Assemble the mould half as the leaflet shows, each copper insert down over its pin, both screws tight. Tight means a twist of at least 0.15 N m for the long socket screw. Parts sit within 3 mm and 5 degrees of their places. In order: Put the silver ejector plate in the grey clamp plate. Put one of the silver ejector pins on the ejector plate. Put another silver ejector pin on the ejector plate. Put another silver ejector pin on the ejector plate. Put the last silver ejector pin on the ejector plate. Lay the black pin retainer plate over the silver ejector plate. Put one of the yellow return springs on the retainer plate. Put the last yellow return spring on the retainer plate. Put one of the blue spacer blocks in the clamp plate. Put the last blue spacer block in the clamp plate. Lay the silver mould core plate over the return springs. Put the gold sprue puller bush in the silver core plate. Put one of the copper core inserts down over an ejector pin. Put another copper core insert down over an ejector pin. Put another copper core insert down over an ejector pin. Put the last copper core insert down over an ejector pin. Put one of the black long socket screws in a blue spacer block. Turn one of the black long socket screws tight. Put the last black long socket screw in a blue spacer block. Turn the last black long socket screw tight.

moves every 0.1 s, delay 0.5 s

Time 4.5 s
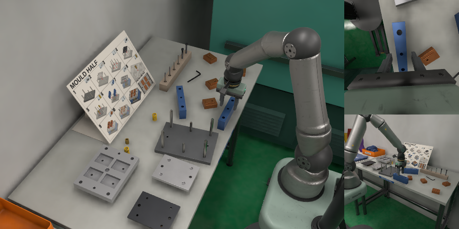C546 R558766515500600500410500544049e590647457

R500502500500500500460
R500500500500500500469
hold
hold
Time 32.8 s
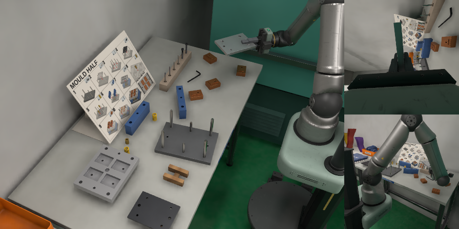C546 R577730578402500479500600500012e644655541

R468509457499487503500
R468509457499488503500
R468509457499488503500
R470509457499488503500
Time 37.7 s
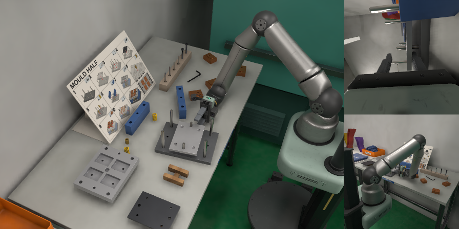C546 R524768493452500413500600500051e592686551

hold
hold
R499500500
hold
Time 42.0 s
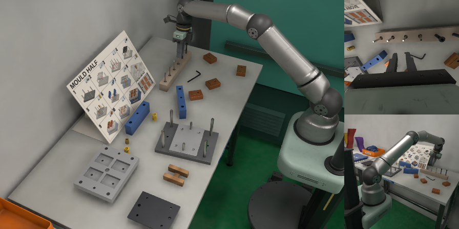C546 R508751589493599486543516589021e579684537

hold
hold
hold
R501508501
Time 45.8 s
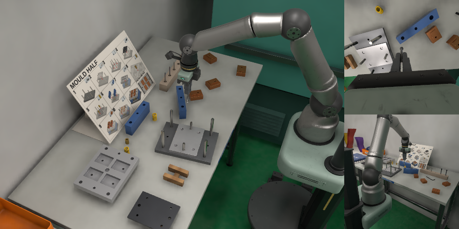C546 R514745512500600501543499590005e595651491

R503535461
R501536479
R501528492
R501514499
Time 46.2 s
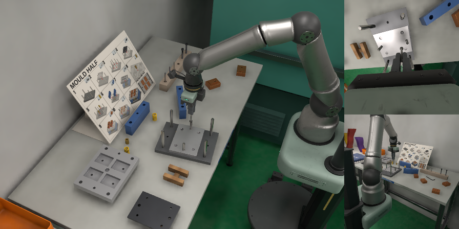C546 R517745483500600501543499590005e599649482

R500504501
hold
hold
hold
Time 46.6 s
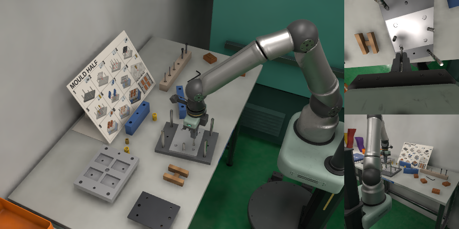C546 R519759465501600501543499590005e594653475

hold
R500501500
R500502500
R500504500
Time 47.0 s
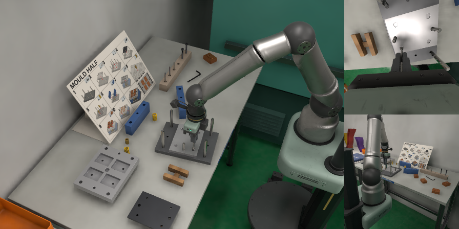C546 R519761465500600501543499590005e594653475

R500505500
R500505500
R500505500
R500504500
R500500500
hold
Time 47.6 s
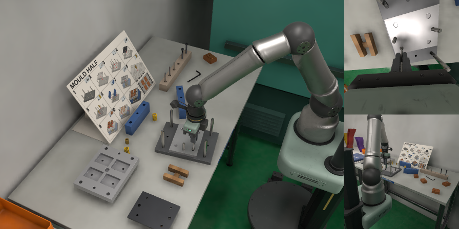C546 R519762465500600501543499590005e593654475

hold
hold
hold
hold
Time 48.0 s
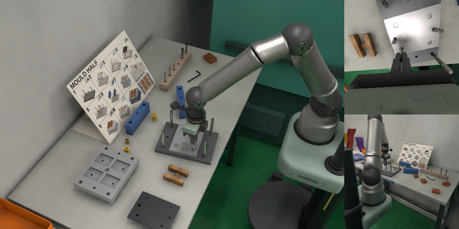C546 R519764465500600501543499590005e593654475

R500500500500500500515
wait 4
R500493500
R500482500
R500471502
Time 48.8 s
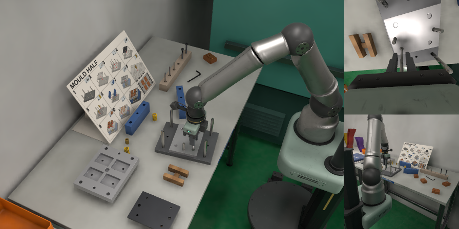C546 R519764465500600501543499590020e593654475

R499464506
R495470522
R490484544
R488496559
R488500562
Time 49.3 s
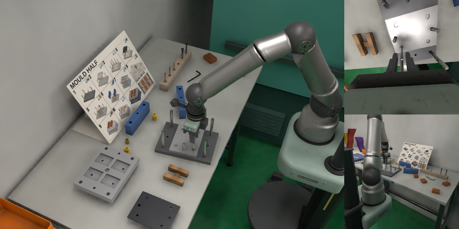C546 R519759465500600501543499590020e594653475

R488502562
R487502562
R487502562
R487502562
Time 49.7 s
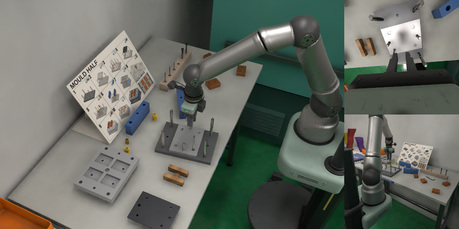C546 R516748479500600501543499590020e598650480

R487502562
R487502563
R487502562
R487502562
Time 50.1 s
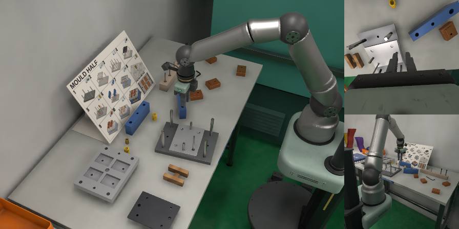C546 R510749510500600500543500590020e591655492

R487502562
R488502563
R488503561
R488504558
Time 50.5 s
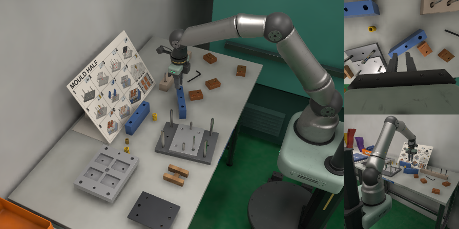C546 R505750534501600500543500590020e585660500

R491510543
R495517523
R498515507
hold
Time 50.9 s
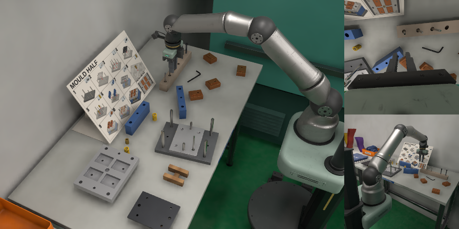C546 R499750565501600500543500590020e575676519

hold
hold
hold
R499507500
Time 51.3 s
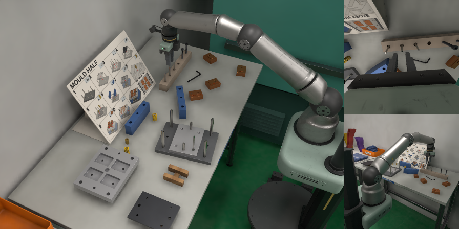C546 R496756577501600500543500590020e571687527

R499515500
R500520500
R500520500
R500519500
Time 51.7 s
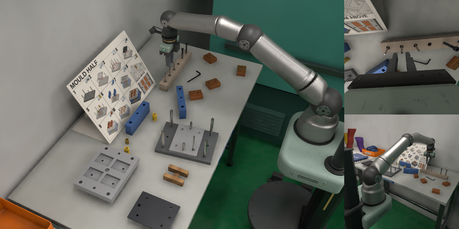C546 R496756577500600500543500590020e571687527

R500516500
R500510500
R500504500500500500480
hold
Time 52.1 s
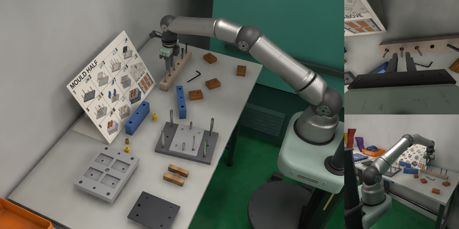C546 R496764577500600500543500590020e570689528

hold
hold
R500498500
R500489500
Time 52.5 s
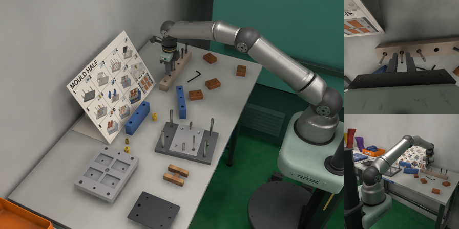C546 R496769577500600500543500590020e569690528

R500477500
R500466500
R500459499
R500449498
R500443493
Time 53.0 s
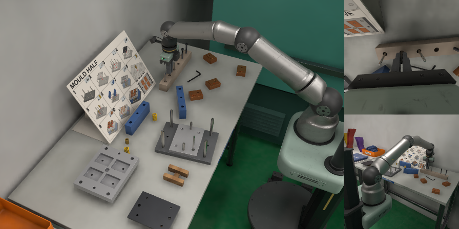C546 R496768577500600500543500590005e569690528

R502453475
R502469456
R503484443
R504496439
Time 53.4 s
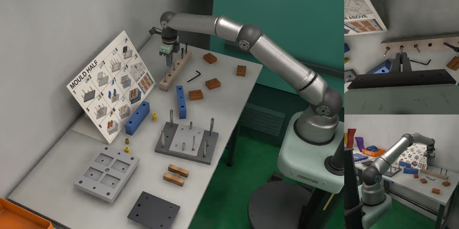C546 R496752577500600500543499590005e572686527

R504500437
R503500436e513477464
R503500437
R504500437
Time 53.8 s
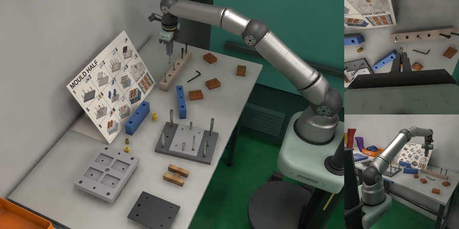C546 R496734563500600501543499590005e576673516

R504500437
R503500436
R503500436
R504500437
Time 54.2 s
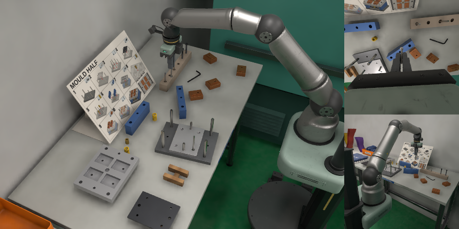C546 R498734539500600501543499590005e581664504

R504501438
R503504438
R503518445
R502534455
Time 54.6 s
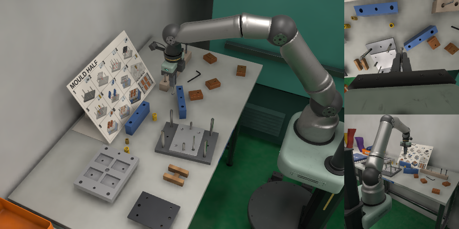C546 R499734511500600501543499590005e586658492

R501548474
R501552490
R500543499
R500529501
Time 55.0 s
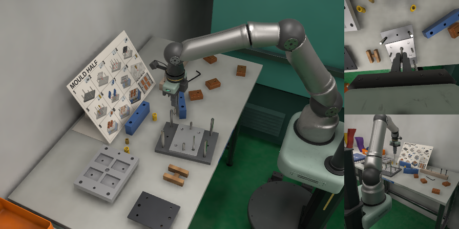C546 R501734483500600501543499590005e589656482

R500514501
hold
hold
hold
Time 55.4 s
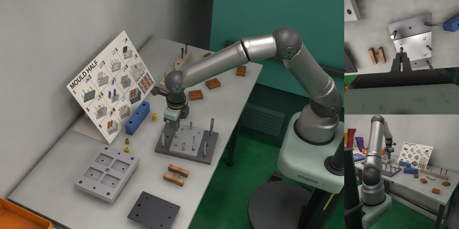C546 R501753470501600501543499590005e584660477

hold
hold
hold
hold
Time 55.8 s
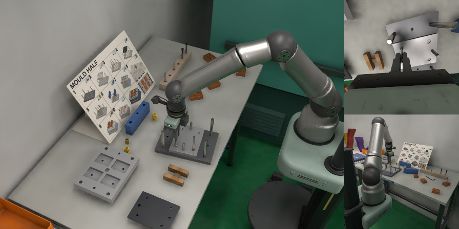C546 R502761470500600501543499590005e582662476

hold
hold
R500502501
R500504501
R500505500
R500505499
R500505500
R500505500499500500500
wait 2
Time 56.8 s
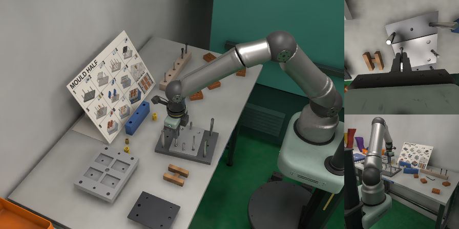C546 R502762471501600501543499590005e582662477

R500500500
hold
hold
hold
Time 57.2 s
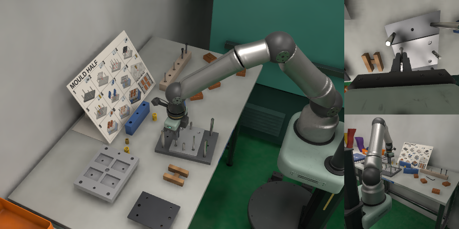C546 R501764470500600500543500590005e581663477

hold
R500500500500500500515
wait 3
R500495500
R500486500
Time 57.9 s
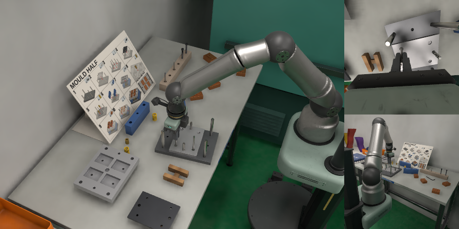C546 R501764470500600500543500590005e581663477

R500475501
R500467503
R498469515
R495480537
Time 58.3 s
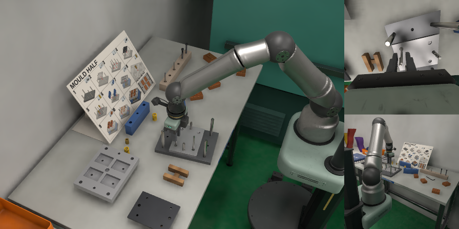C546 R502764471500600500543500590020e581663477

R494492555
R493498561
R493501561
R493503561501500500500
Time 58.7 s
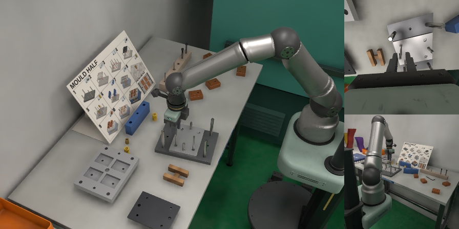C546 R501751473500600500543500590020e585659479

R493502561
R493501561
R493502562
R493502561
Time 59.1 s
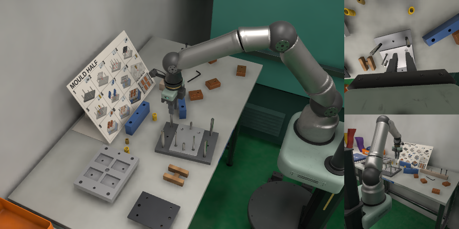C546 R499749495500600499543500590020e584659486

R493502561
R492502561
R493503560
R493504557
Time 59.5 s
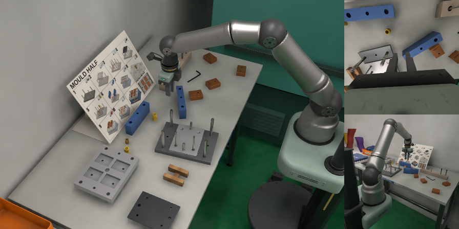C546 R495749526500600500543500590020e578666500

R495508546
R497516526
R498516509
R499508502
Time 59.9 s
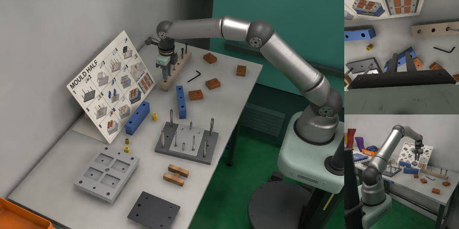C546 R492750550500600500543500590020e574673511

R500502500
hold
hold
hold
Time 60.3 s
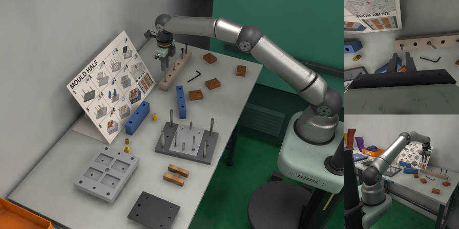C546 R491756566500600500543500590020e569686522

R500507500
R500515500
R500520500
R500521500
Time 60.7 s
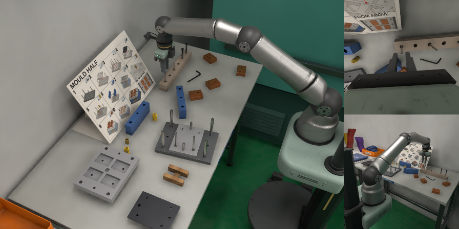C546 R491756566500600500543500590020e569686522

R500519500
R500515500
R500509500
R500504500500500500480
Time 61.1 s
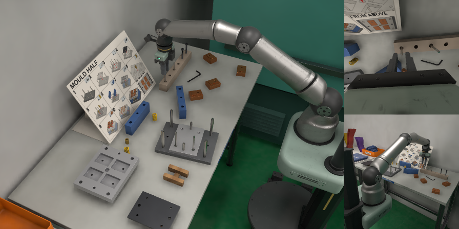C546 R491761566500600500543500590020e569687522

R500501500
hold
hold
R500499500
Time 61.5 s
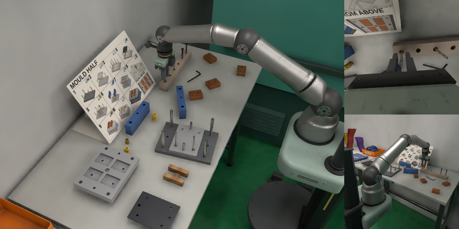C546 R491768566500600500543500590020e568689523

R500490500
R500479500
R501470499
R501467494
R506474476
R510484457
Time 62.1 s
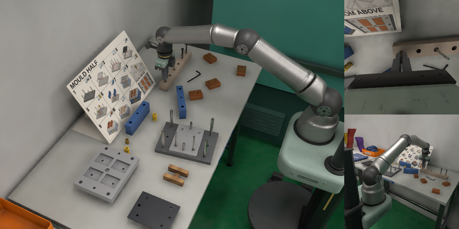C546 R491768566500600500543500590005e568689523

R513492446
R514499444
R514501443
R514501443
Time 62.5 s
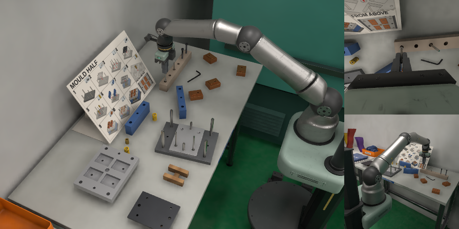C546 R491757565500600500543500590005e570685522

R514501443
R514500443
R514500443
R513502444
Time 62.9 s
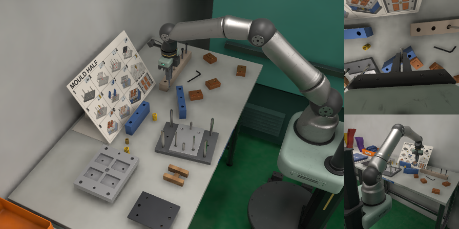C546 R497753540500600501543500590005e578667506

R512507448
R511512455
R507516473
R503517489e495503492
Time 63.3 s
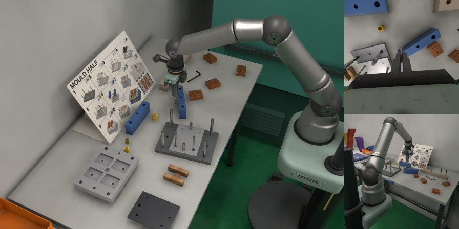C546 R502753518500600501543500590005e584660497

R501512498
hold
hold
R499500500
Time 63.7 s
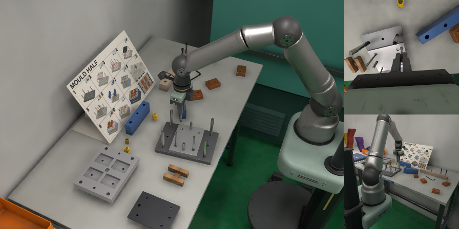C546 R508756495500600501543499590005e588656488

hold
R500501500
R500503499
R500505499
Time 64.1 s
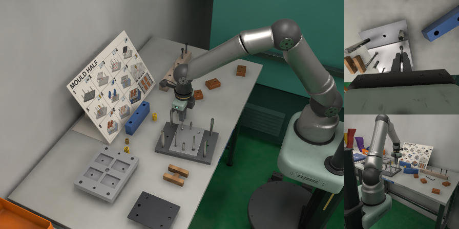C546 R509761492500600500543500590005e587657486

R500505500
R500505500
R500505500
R500504500
hold
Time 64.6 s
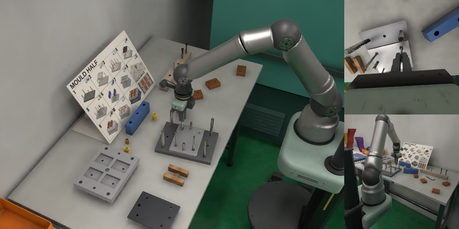C546 R508762492500600500543500590005e586658485

R500500500
hold
hold
hold
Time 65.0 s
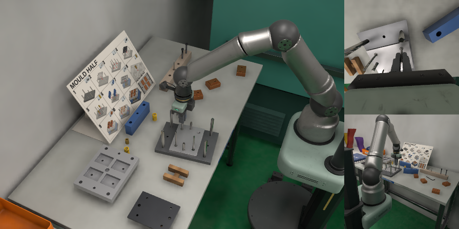C546 R508764492500600500543500590005e585658486

hold
hold
R500500500500500500515
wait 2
R500491500
R500480500
R500470502
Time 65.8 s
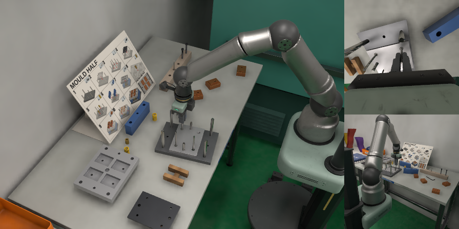C546 R508764492500600500543500590008e585658486

R499465506
R498473525
R496486546
R495496559
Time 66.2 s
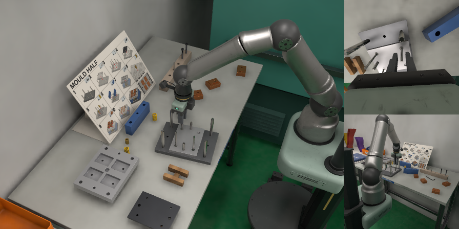C546 R508759492500600500543500590020e587657486

R496501562
R496503562
R495502562
R495502561
